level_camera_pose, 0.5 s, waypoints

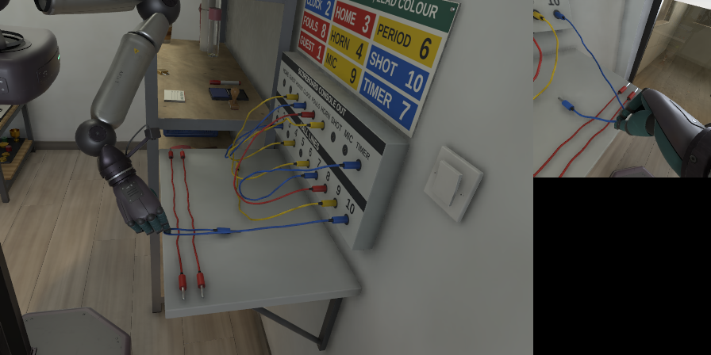R -154 548 660, 35 91 23, 55 0 -83, 0, tips 15 41 126, 16 55 126, 6 45 63, -10 43 56, -22 42 51. Base. Camera 607, 7 51 86, 99 -13 0
R462637415535591523555500417000t500500500i500500500m500500500r500500500l500500500 B500500500

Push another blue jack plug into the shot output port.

R462637415535591523555500416006t499487499i499510499m500498507r500498508l501498507
